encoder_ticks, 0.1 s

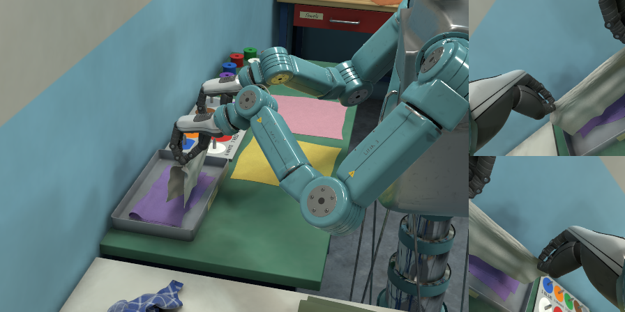R joints 34 11 -43 106 -12 -81 47, 544 -84 176, 32 -3 -95, 95 -5 32, 0, tips 15 35 123, 21 50 123, 3 46 124. L joints 39 22 -47 107 1 -75 48, 554 108 177, 32 -1 -95, -95 5 -32, 0, tips 16 -41 123, 21 -53 125, 4 -42 123. Torso joints 389. Base. Camera 229 1361 917, 15 -86 -49, -98 -18 2
2430,2178,1562,3251,1915,1121,2580,0,15,35,123,21,50,123,3,46,124,2486,2301,1518,3263,2055,1197,2599,0,16,-41,123,21,-53,125,4,-42,123,389,0,0,2048

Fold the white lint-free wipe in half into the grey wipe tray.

2457,2180,1563,3186,1917,1187,2596,0,17,50,118,20,43,121,5,42,122,2506,2281,1518,3189,2041,1260,2599,0,17,-52,118,20,-44,121,5,-42,122,390,0,0,2048
